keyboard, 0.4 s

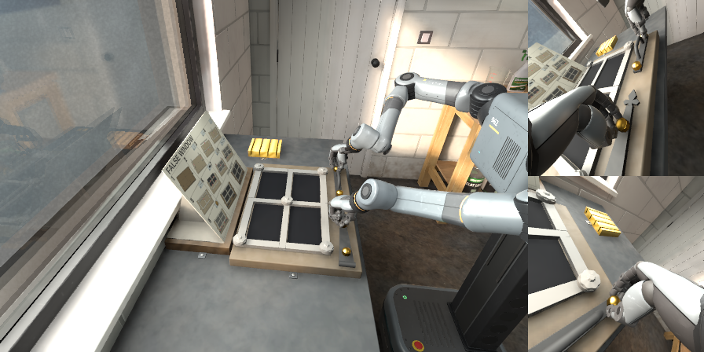R 295 693 1058, -1 100 1, -39 -1 92, 16, tips 18 31 123, 25 63 125, 6 64 124, -14 43 57. L 248 692 729, -1 100 0, 55 1 -84, 0, tips 8 -42 119, 25 -65 125, 6 -54 121, -14 -43 57. Base. Camera 718, -1 57 82, 100 1 0

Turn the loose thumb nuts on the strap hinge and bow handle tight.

R> a1 r1 s1 x15 thumb -1 -9 3 index 0 5 2 middle 0 4 2 L> d1 thumb 4 2 3 index 0 -4 4 middle 0 4 -1 B 0 0 -0.1
